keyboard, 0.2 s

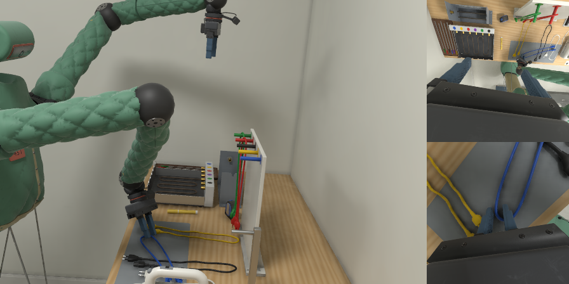R -166 740 1538, 39 88 -26, -56 0 -83, 22. L 1 119 1827, 0 100 0, -13 0 -99, 110. Camera 760, 2 25 97, 100 -8 0

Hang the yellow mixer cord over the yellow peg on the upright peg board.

R> a1 r12
